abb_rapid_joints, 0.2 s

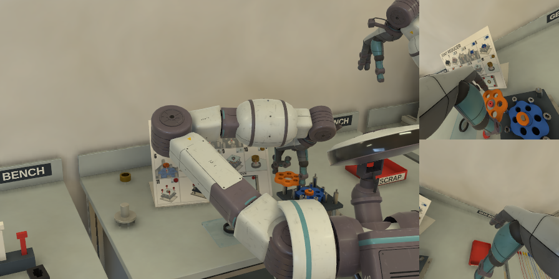R joints 149 41 -56 92 -102 113 -135, 720 -221 459, 0 0 -100, 100 0 0, 119, tips 21 -13 152, 30 130 154, 6 130 155. L joints 152 36 -90 129 83 -111 123, 601 76 148, 1 1 -100, -81 -59 -1, 62, tips 22 0 153, 21 -110 154, 9 -55 83. Torso joints 246. Base. Camera -960 575 959, 91 -14 -39, -14 -99 2
T_ROB_R: MoveAbsJ [148.8,41.2,-55.8,92.2,-102.3,113.3,-135.3], vmax, fine, tool0;
T_ROB_R: g_MoveTo 119.0;
T_ROB_R: Set_thumb [21.3,-13.5,151.9];
T_ROB_R: Set_index [30.0,129.6,153.6];
T_ROB_R: Set_middle [5.7,130.2,154.5];
T_ROB_L: MoveAbsJ [151.7,36.4,-90.5,129.4,82.6,-111.1,123.3], vmax, fine, tool0;
T_ROB_L: g_MoveTo 62.3;
T_ROB_L: Set_thumb [21.6,0.1,153.5];
T_ROB_L: Set_index [21.4,-110.2,154.5];
T_ROB_L: Set_middle [8.5,-55.0,83.0];
Set_torso [245.9];
Set_base [0.0,0.0,0.0];

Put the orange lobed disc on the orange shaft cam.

T_ROB_R: MoveAbsJ [148.8,41.2,-55.8,92.3,-102.3,113.3,-135.2], vmax, fine, tool0;
T_ROB_L: MoveAbsJ [155.0,27.1,-94.8,125.8,88.3,-110.3,134.9], vmax, fine, tool0;
T_ROB_L: g_MoveTo 46.9;
T_ROB_L: Set_thumb [22.0,-6.9,153.9];
T_ROB_L: Set_index [21.8,-103.9,155.1];
T_ROB_L: Set_middle [8.6,-54.9,82.8];
Set_base [0.0,0.2,0.0];
